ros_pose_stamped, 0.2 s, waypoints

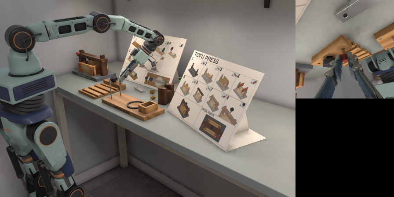R 530 -107 70, -52 48 -71, -67 -74 -1, 16. Base. Camera -738 -1237 612, 74 56 -37, 59 -81 -5
pose: {position: {x: 0.5299, y: -0.1075, z: 0.0702}, orientation: {x: -0.861, y: 0.333, z: 0.357, w: 0.141}}
gripper: {position: 0.0162}
base: {forward: 0.0000, left: 0.0000, turn_left: 0.000}

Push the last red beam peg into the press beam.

pose: {position: {x: 0.5309, y: -0.1073, z: 0.0752}, orientation: {x: -0.862, y: 0.333, z: 0.356, w: 0.141}}
gripper: {position: 0.0083}
base: {forward: 0.0001, left: 0.0000, turn_left: 0.000}
